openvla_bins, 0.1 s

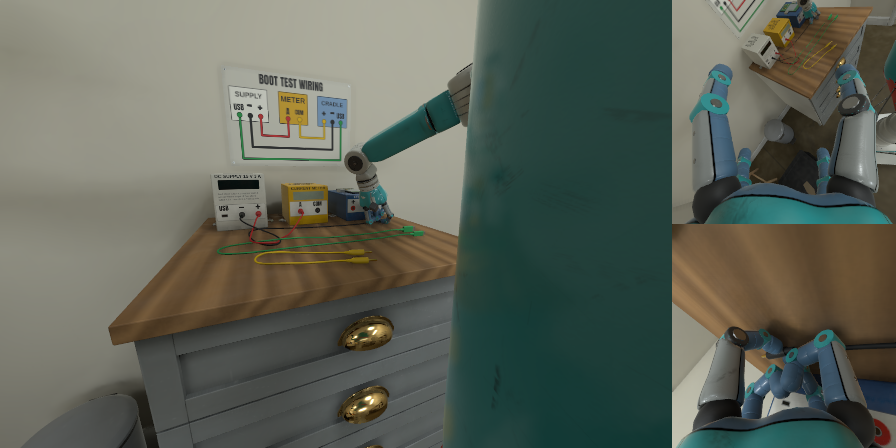R 140 -5 699, 36 80 49, -62 -19 76, 6, tips 0 -11 111, 8 0 74, 0 8 110, -4 0 74. L -328 -257 -99, 20 35 92, 97 -20 -13, 126, tips 0 73 123, 73 0 123, 0 -73 123, -73 0 123. Base. Head -58 13. Camera 156, 0 -97 -23

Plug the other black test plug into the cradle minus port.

128 121 126 128 125 127 0 128 127 129 127 128 128 128 129 131 128 128 128 128 128 128 128 128 128 255 128 128 128 128 128 128 128 128 128 128 128 128 128 128 128 128 128
